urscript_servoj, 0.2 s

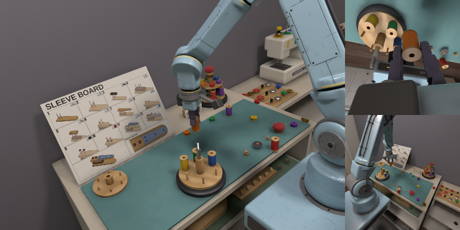R joints 9 25 37 121 -36 47 3, 447 144 177, 0 0 -100, 47 -88 0, 26. Torso joints 505. Camera -135 595 645, 72 -47 -51, -60 -79 -12
servoj([0.1583, 0.4406, 0.6476, 2.1068, -0.6199, 0.8289, 0.0458])
rq_move(164)
set_torso([0.505])

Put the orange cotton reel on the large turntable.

servoj([0.0452, 0.4351, 0.6642, 2.1271, -0.6197, 0.8162, 0.1296])
rq_move(254)
